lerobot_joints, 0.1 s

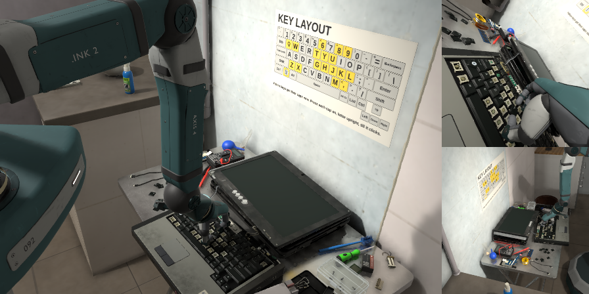R joints -51 75 110 -42 -8, 341 364 24, 7 -5 -100, 53 85 0, 15, tips 17 26 106, 17 68 107, 6 44 74. Torso joints 753. Base. Camera 387 -313 695, -4 86 -51, 100 5 0
{"j1.pos": -51.1, "j2.pos": 74.8, "j3.pos": 109.6, "j4.pos": -41.7, "j5.pos": -8.3, "grip.pos": 16, "thumb_x.pos": 17.3, "thumb_y.pos": 25.7, "thumb_z.pos": 106.1, "index_x.pos": 17.3, "index_y.pos": 68.2, "index_z.pos": 107.4, "middle_x.pos": 6.1, "middle_y.pos": 43.8, "middle_z.pos": 74.5, "t1.pos": 752.9, "forward.pos": 0.0, "left.pos": 0.0, "turn_left.pos": 0.0}

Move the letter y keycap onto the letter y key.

{"j1.pos": -51.1, "j2.pos": 74.8, "j3.pos": 109.7, "j4.pos": -41.7, "j5.pos": -8.2, "grip.pos": 9, "thumb_x.pos": 17.3, "thumb_y.pos": 30.8, "thumb_z.pos": 106.0, "index_x.pos": 17.3, "index_y.pos": 63.2, "index_z.pos": 107.4, "middle_x.pos": 6.1, "middle_y.pos": 44.0, "middle_z.pos": 74.5, "t1.pos": 752.9, "forward.pos": 0.0, "left.pos": 0.0, "turn_left.pos": 0.0}
